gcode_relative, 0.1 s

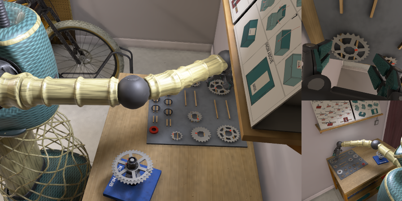R 929 245 68, 2 44 -90, -100 6 1, 92. Camera 766 -997 1044, -10 73 -67, 99 15 1

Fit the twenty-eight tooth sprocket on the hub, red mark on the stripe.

G91 G1 X5.6 Y10.4 Z-6.0 A0.4 B-0.1 C-0.3 S91.7
